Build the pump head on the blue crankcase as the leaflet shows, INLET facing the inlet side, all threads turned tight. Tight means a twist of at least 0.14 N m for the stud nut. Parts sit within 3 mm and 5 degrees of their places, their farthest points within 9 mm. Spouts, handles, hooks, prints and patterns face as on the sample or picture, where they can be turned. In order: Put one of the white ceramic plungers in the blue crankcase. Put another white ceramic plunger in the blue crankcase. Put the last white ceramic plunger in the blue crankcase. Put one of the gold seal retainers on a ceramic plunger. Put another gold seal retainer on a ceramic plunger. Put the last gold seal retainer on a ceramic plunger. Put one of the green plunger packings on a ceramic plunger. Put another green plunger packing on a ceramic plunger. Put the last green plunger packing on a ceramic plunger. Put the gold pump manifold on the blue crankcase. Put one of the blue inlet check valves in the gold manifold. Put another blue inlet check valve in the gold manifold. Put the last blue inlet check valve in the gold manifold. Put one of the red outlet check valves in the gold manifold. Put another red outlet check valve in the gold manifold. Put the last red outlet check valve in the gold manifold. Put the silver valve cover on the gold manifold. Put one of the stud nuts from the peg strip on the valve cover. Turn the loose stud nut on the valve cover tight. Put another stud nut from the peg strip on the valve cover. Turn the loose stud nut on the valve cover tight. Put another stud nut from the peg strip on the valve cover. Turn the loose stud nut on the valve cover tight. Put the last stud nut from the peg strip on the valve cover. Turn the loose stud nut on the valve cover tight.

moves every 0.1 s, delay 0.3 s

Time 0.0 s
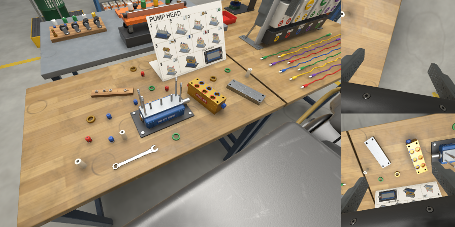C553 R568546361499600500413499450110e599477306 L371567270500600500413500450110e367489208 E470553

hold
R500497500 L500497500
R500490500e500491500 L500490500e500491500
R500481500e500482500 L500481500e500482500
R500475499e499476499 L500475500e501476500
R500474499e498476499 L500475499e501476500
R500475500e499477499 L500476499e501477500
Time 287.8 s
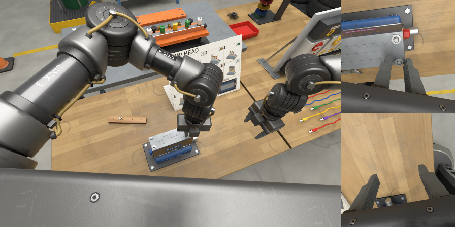C560 R581646313500600500535500406068e632547298 L518647307500600500599500512021e467553327 E503560

L500500500500437500500
L500499500500437500500e501498500
L499500499500438500500e500499500
L500500500500446500500
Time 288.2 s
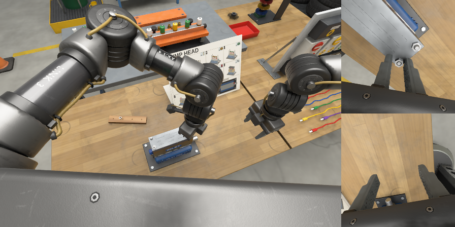C560 R581646313500600500535500406068e632547298 L518647307500600500552500585021e467553327 E503560

L500500500500457500479
L500500500500473500500
L500500500500489500500
hold
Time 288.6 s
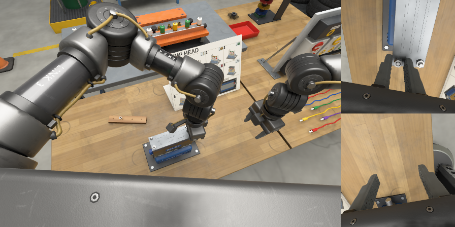C560 R580646313499600500535500406068e632547298 L518647307500600501471499596021e467554327 E503560

hold
L499500500500500500500
hold
hold
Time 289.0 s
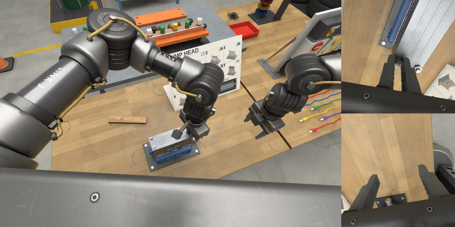C560 R581646313500600500535500406068e632547298 L518647307500600500449500586012e466556327 E503560

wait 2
L500500500500525500500e502491500
L500500500500550500500
L500500500500563500500
L500500499500563500500
L500500499500563500500e507483498
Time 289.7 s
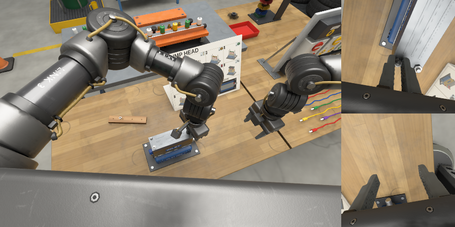C560 R580646313500600500535500406068e632547298 L518647307500600500459500591012e466555327 E503560

L500500499500564500500
L500500499500564500500e504492499
L499500498500564500500
L499500498500563500500e501498500
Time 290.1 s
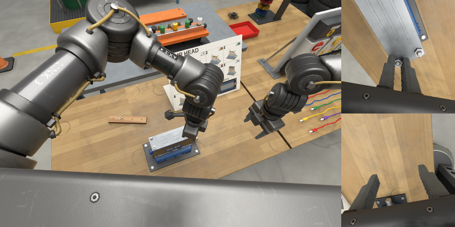C560 R581646313500600500535500406068e632547297 L518647307500600500544500590012e468548326 E503560

L499500498500564501500e502501500
L499500498500564501500e501503500
L498500498500564501500e501501500
L498500498500564500500e499500501
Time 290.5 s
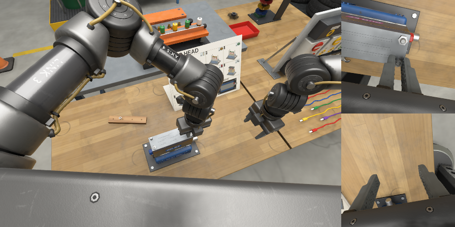C560 R580646313499600500535500406068e632547297 L518647307500600500598500521012e470545325 E503560

L498500498500563500500e499501501
L498500498500564501500
L497500498500564501500e501500500
L497500499500563501500e500500501
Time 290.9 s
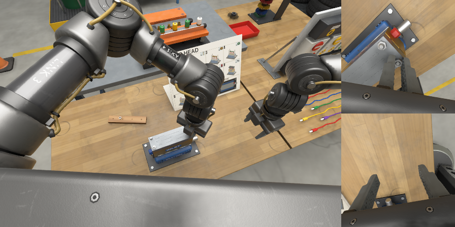C560 R580646313499600500535500406068e632547297 L518647307500600500577500436012e469545325 E503560

L497500499500564501500
L497500499500564501500e501500500
L497500499500564501500e497508502
L497500500500564501500
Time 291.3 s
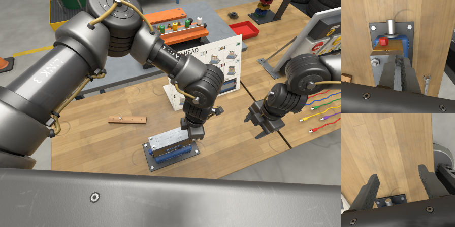C560 R580646313499600500535500406068e632547298 L519647307500600500498500400012e470545325 E503560

L497500500500561501500e500502501
L497500500500554501500
L498500500500545500510
L498500500500527500509
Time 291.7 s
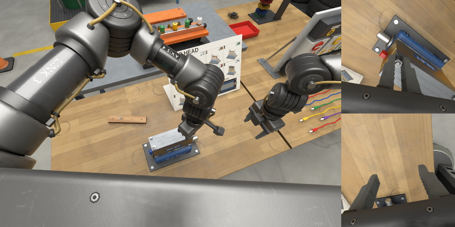C560 R580645313499600500535500406068e632547297 L519647307500600500420500440012e470545325 E503560

hold
hold
L499500500500496500500
L500500500500475500500
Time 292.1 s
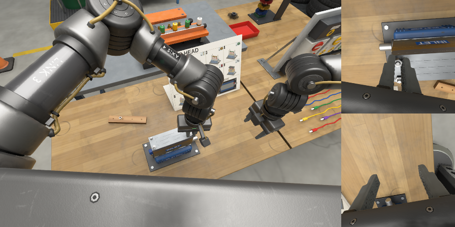C560 R580646313499600500535500406068e632547298 L518647307501600500400501497012e470544325 E503560

L500500500500452500500
L500499501500439500500
L500500501500437500500
L500500500500436500500
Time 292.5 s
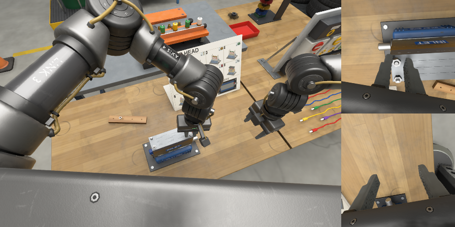C560 R581646313500600500535500406068e632547298 L518647307500600500401500486021e470545326 E503560

L500500499500436500500
L500500500501436500500e499505500
L500500500500436500500
L500500500500437500500e500497500
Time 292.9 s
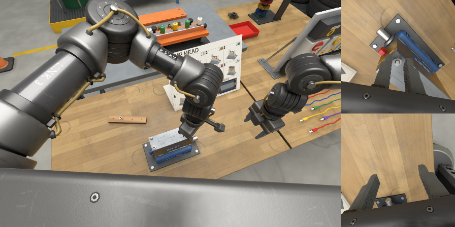C560 R581645313500600500535500406068e632547298 L518647307500600500447500415021e467551326 E503560

L500500500500436500500
L500500500500437500500e503500499
L499500499500435500500e500499500
L500500500500436500500e500500500
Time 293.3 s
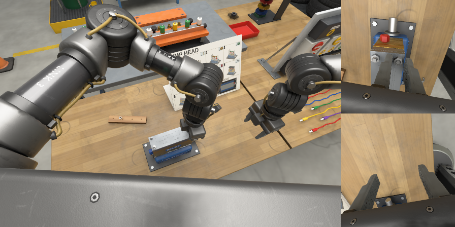C560 R580646313500600500535500406068e632547298 L518647307500600500534500406021e466554327 E503560

L500500499500436500500e500499500
L500500500500437500500
L499499500500437500500e501497500
L499500500500436500500e500500500
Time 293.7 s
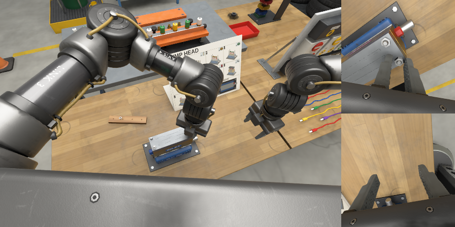C560 R581646313500600500535500406068e632547298 L518647307500600500595500468021e467554327 E503560

L500499500500437500500e501497500
L500500499500437500500e500499500
L500500500500436500500e500500500
L500500500500436500500e500498500
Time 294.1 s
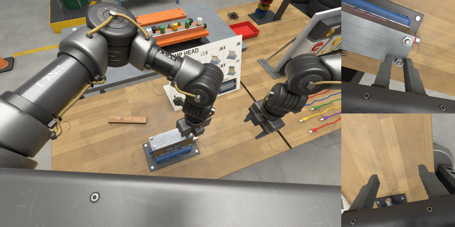C560 R581646313500600500535500406068e632547298 L518647307500600500584500554021e467554327 E503560

L500500500500437500500
L500500500500445500500e499503500
L500500500500456500479e500498500
L500500500500474500500
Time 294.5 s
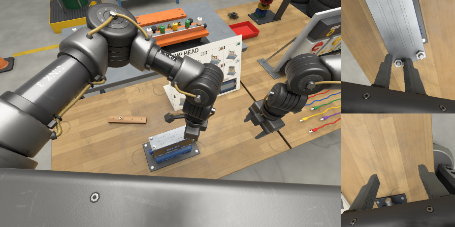C560 R580646313500600500535500406068e632547298 L518647307500600500511500599021e467553327 E503560

L500500499500489500500
hold
hold
hold
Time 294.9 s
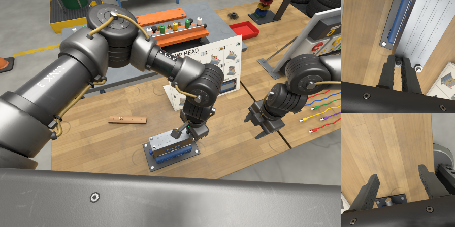C560 R581646313500600500535500406068e632547298 L518647307500600500451500587012e467554326 E503560

hold
L499500500500525500500e502491500
L499500500500550500500
L499500500500562500500
L499500499500563500500e507483498
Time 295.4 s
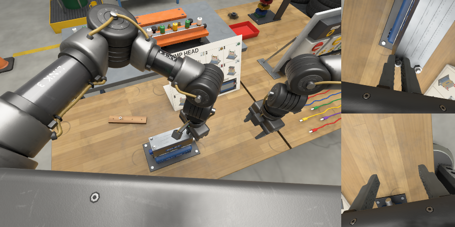C560 R581646313500600500535500406068e632547298 L518647307500600500449500586012e467554326 E503560

L499500499500564500500e506487498
L499500499501564500500e503495499
L499500499501564500500
L499500498500563500500e501501499
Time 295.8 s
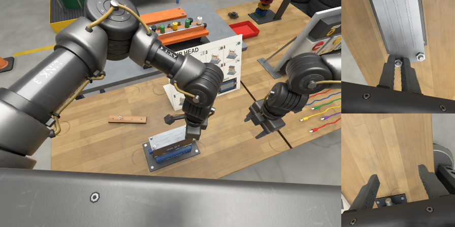C560 R580645313499600500535500406068e632547297 L518647307500600500524500597012e469547326 E503560

L499500498500564501500e502501500
L499500498500564501500
L499500498500563500500e500500500
L498500498500563500500e497505502
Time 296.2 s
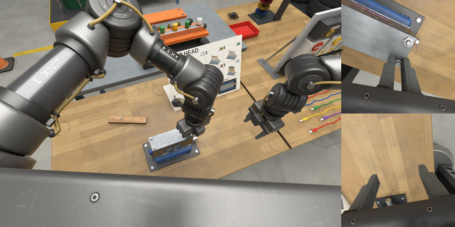C560 R580646313499600500535500406068e632547297 L518648307500600500591500542012e470546325 E503560

L498500498500564501500
L498500498500564501500e501502500
L498500498500564501500
L497500498500563501500e499504501
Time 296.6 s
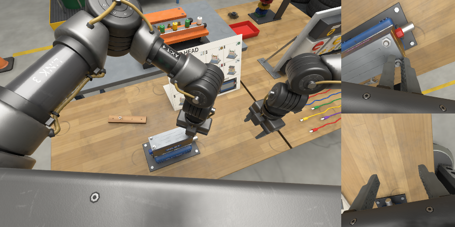C560 R580645313499600500535500406068e632547297 L518647307500600501589500455012e469545326 E503560

L497500499500563501500
L497500499500564501500e499504501
L497500499500565501500
L497500499500563501500e500501501
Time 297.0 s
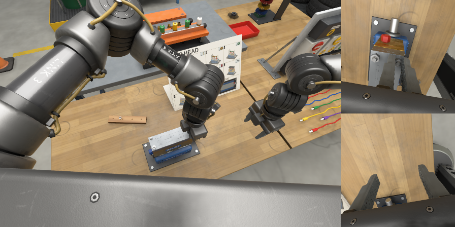C560 R580646313499600500535500406068e632547297 L519647307500600501521501402012e470546325 E503560

Re501500500 L497500500500563501500e500500500
L497500500500562501500
L498500500500556501500
L498500500500545501510
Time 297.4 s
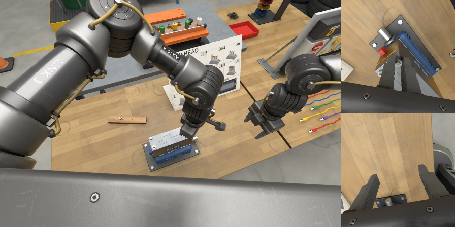C560 R580646313499600500535500406068e632547298 L519647307500600501436501423012e470546325 E503560

L498500500500526501509
L498500500500511501500
hold
L500499500501496500500
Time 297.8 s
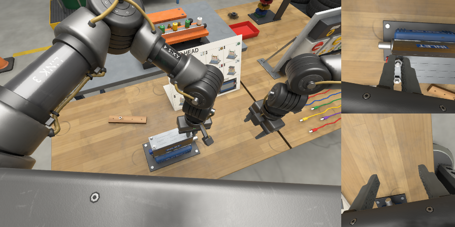C560 R580645313500600500535500406068e632547298 L519647307501600500401501489012e471543325 E503560

L500499500501474500500
L500500500500451500500
L500500500500439500500
L500500500500438499500
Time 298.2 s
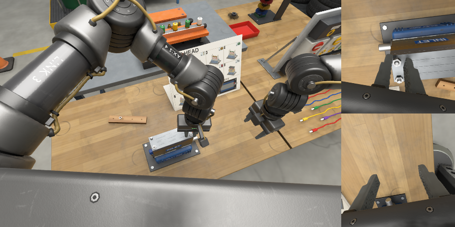C560 R581645313500600500535500406068e632547298 L518647307500600500400500498021e472542325 E503560

L500500500500436499500
L499500500500436500500
L500500500500437500500
L500500500500436500500e498511500
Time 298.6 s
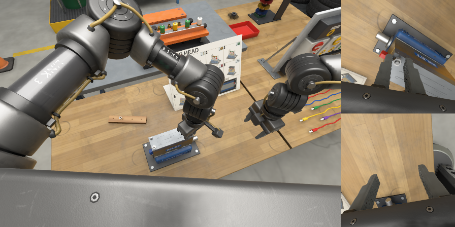C560 R581645313500600500535500406068e632547298 L518647307500600500429500429021e469548326 E503560

L500500500500436500500e499503500
L500500500500436500500e500501500
L500501499500436500500e501497500
L500500499500437500500
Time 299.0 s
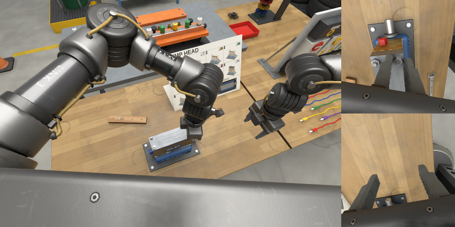C560 R581646313500600500535500406068e632547298 L518647307500600500512500401021e467554327 E503560

L500500500501437500500e500497500
L500500500500436500500e499500500
L500500500500437500500e500498500
L499500500500437500500e500500500
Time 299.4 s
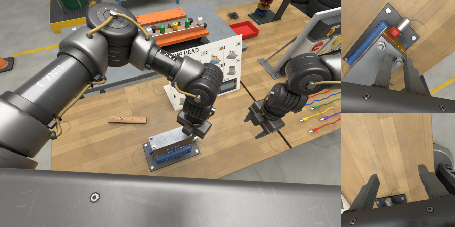C560 R581645313500600500535500406068e632547298 L518647307500600500585500447021e467554327 E503560

L499500500500436500500e500502500
L500499500500436500500e500498500
L500500499500436500500
L500500499500437500500e500497500
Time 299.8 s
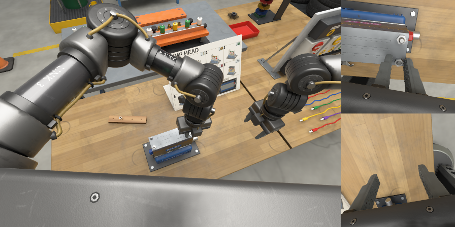C560 R581646313500600500535500406068e632547298 L518647307500600500594500533021e467553327 E503560

L500500500500436500500
L500499501500437500500e501496500
L500500500500444500500e500498500
L500500500500456500479
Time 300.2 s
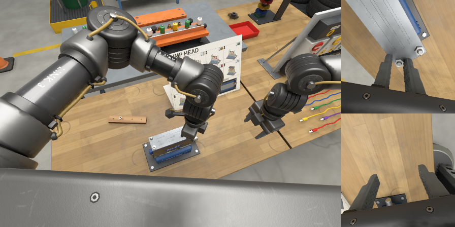C560 R581646313500600500535500406068e632547298 L518648307500600500533500594021e467554327 E503560

L500500499500473500500
L499500500500488500500
hold
hold
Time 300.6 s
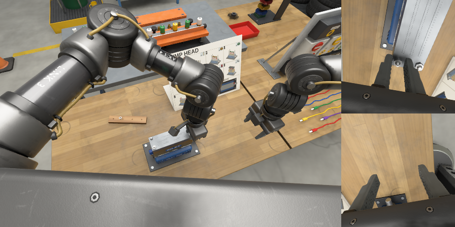C560 R581646313500600500535500406068e632547298 L518648307500600500458500591021e467554326 E503560

hold
hold
hold
L500500500500525500500e502491500
L500500500500550500500
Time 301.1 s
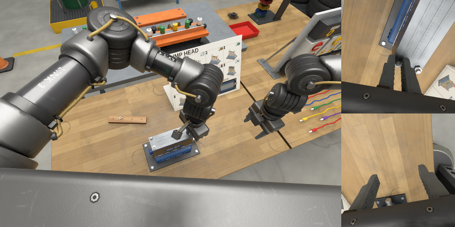C560 R580646313500600500535500406068e632547298 L518648307500600500449500586012e466555327 E503560

L500500500500563500500
L500500499500564500500e507484498
L500500499500564500500
L500500499500564500500e505490499
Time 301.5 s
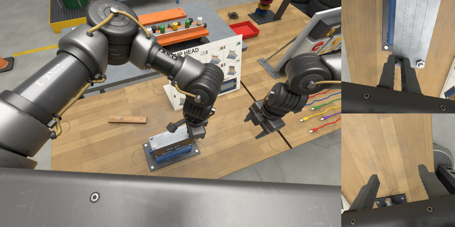C560 R581645313500600500535500406068e632547298 L518647307500600500490500600012e468552327 E503560

L500500499500563500500e503495500
L499500498500563500500e500501500
L499500498500564500500e500501500
L499500498500563500500e499503500
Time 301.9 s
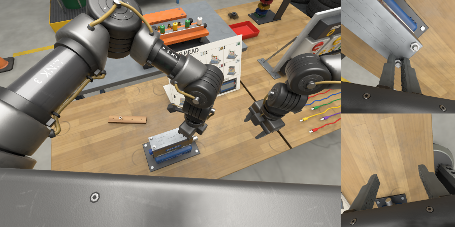C560 R580646313500600500535500406068e632547297 L518647307500600500572500569012e470546326 E503560

L499500498500564500500e500501500
L498500498500564501500e502499500
Re501500500 L498500498500564501500e501500500
L498500498500564501500
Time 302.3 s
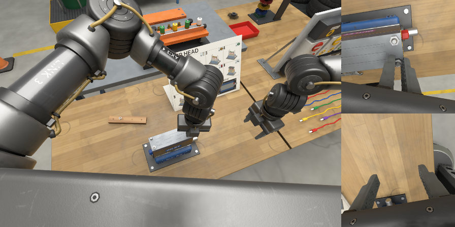C560 R580646313499600500535500406068e632547297 L518648307500600500599500488012e469547325 E503560

L497500498500563501500
L497500498500564501500e500501501
Re501500500 L497500499500564501500e496509502
L497500499500564501500e498506502
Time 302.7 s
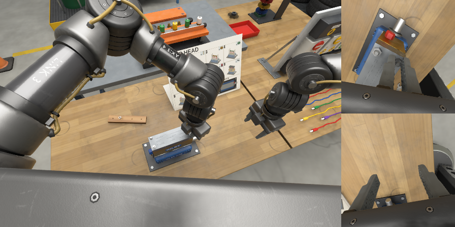C560 R580645313499600500535500406068e632546297 L519647307500600500552500415012e470545325 E503560

L497500499500563501500
L497500499500563501500e502496500
L497500500500563501500e498505501
L497500500500562501500
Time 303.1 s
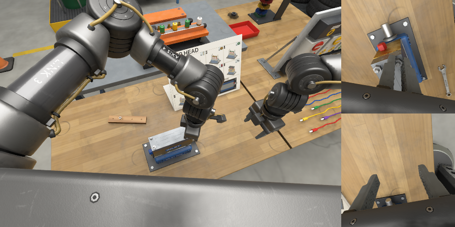C560 R580645313499600500535500406068e632547297 L519647307501600500465500406012e470546325 E503560

L497500500500555501500
L498500500500545501510
L498500501501526501509
L498500501501511500500
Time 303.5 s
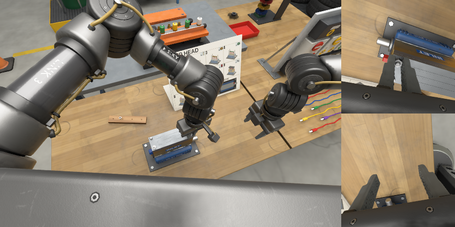C560 R580646313499600500535500406068e632547298 L519648307500600500406500467012e470546326 E503560

L498500501500502500500
L499499500500496500500
L500499499500475500500
L501500499500452500500
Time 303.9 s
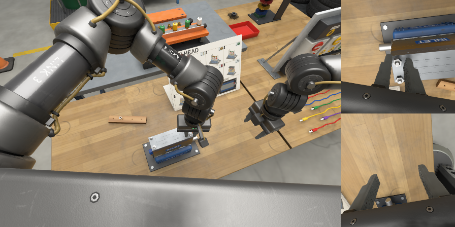C560 R580646313500600500535500406068e632547298 L518648307500600501400500499021e471543325 E503560

L500501500500439500500
L500500501500436500500
L499500500500436500500
L500500500500436500500
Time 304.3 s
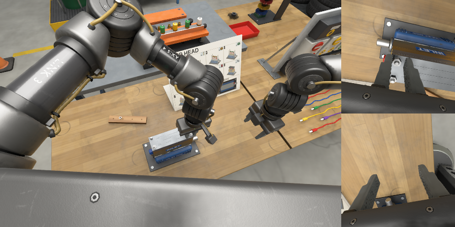C560 R580646313500600500535500406068e632547298 L518648307500600500410500457021e470545326 E503560

L500500500500436500500
L500500499500436500500e499505500
L500500500500436500500
L500500500501436500500e500498500
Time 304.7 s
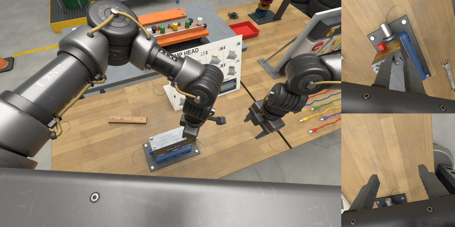C560 R581646313500600500535500406068e632547298 L518648307500600500478500402021e468552326 E503560

L499500500500436500500e501498500
L500499500500436500500e500499500
L500500500500436500500e500499500
L500500499500436500500
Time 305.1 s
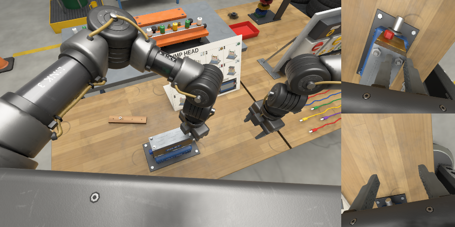C560 R581646313500600500535500406068e632547298 L518648307500600500562500422021e467555326 E503560

L500500499500436500500e500499500
L499500500500437500500
L500500501501437500500e501495500
L500500500500436500500e500500500
